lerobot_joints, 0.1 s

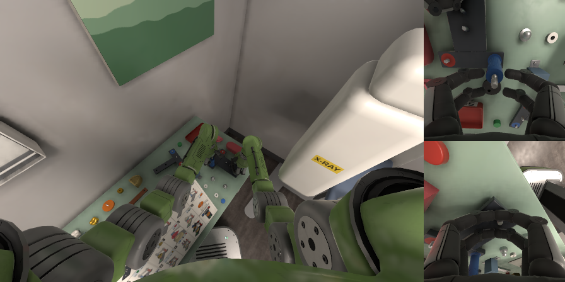R joints 8 -1 30 55 47 -108 -157, 463 -195 817, -7 22 -97, -100 -6 6, 0, tips 18 -4 127, 18 6 128, -18 6 129, -18 -5 130. L joints -29 26 11 50 147 106 130, 528 -46 871, 1 0 -100, -70 71 -1, 30, tips 18 23 131, 18 -23 131, -18 -22 131, -18 23 130. Torso joints 848. Base. Head -7 56. Camera 101 -8 1683, 56 -7 -83, -12 -99 0
{"right_j1.pos": 7.5, "right_j2.pos": -1.4, "right_j3.pos": 29.6, "right_j4.pos": 54.8, "right_j5.pos": 46.6, "right_j6.pos": -108.1, "right_j7.pos": -156.8, "right_grip.pos": 0, "right_thumb_x.pos": 18.3, "right_thumb_y.pos": -4.4, "right_thumb_z.pos": 126.9, "right_index_x.pos": 18.4, "right_index_y.pos": 6.2, "right_index_z.pos": 127.7, "right_middle_x.pos": -18.4, "right_middle_y.pos": 5.6, "right_middle_z.pos": 129.2, "right_ring_x.pos": -18.4, "right_ring_y.pos": -5.1, "right_ring_z.pos": 129.6, "left_j1.pos": -28.5, "left_j2.pos": 26.3, "left_j3.pos": 11.0, "left_j4.pos": 50.3, "left_j5.pos": 146.7, "left_j6.pos": 105.5, "left_j7.pos": 129.7, "left_grip.pos": 24, "left_thumb_x.pos": 18.4, "left_thumb_y.pos": 23.1, "left_thumb_z.pos": 130.8, "left_index_x.pos": 18.4, "left_index_y.pos": -23.3, "left_index_z.pos": 130.7, "left_middle_x.pos": -18.4, "left_middle_y.pos": -22.4, "left_middle_z.pos": 130.7, "left_ring_x.pos": -18.4, "left_ring_y.pos": 22.7, "left_ring_z.pos": 130.4, "t1.pos": 847.5, "forward.pos": 0.0, "left.pos": 0.0, "turn_left.pos": 0.0, "pan.pos": -6.9, "tilt.pos": 55.7}

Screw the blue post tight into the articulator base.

{"right_j1.pos": 7.9, "right_j2.pos": -0.5, "right_j3.pos": 28.2, "right_j4.pos": 53.3, "right_j5.pos": 46.9, "right_j6.pos": -106.9, "right_j7.pos": -158.0, "right_grip.pos": 0, "right_thumb_x.pos": 18.3, "right_thumb_y.pos": 1.4, "right_thumb_z.pos": 125.3, "right_index_x.pos": 18.4, "right_index_y.pos": -5.8, "right_index_z.pos": 122.9, "right_middle_x.pos": -18.4, "right_middle_y.pos": -5.9, "right_middle_z.pos": 122.3, "right_ring_x.pos": -18.4, "right_ring_y.pos": 6.5, "right_ring_z.pos": 122.6, "left_j1.pos": -28.6, "left_j2.pos": 26.8, "left_j3.pos": 10.8, "left_j4.pos": 49.8, "left_j5.pos": 146.7, "left_j6.pos": 105.4, "left_j7.pos": 129.7, "left_grip.pos": 24, "left_thumb_x.pos": 18.4, "left_thumb_y.pos": 23.9, "left_thumb_z.pos": 130.8, "left_index_x.pos": 18.4, "left_index_y.pos": -23.2, "left_index_z.pos": 130.7, "left_middle_x.pos": -18.4, "left_middle_y.pos": -22.7, "left_middle_z.pos": 130.8, "left_ring_x.pos": -18.4, "left_ring_y.pos": 22.0, "left_ring_z.pos": 130.7, "t1.pos": 846.8, "forward.pos": 0.0, "left.pos": 0.2, "turn_left.pos": 0.0, "pan.pos": -6.8, "tilt.pos": 55.7}
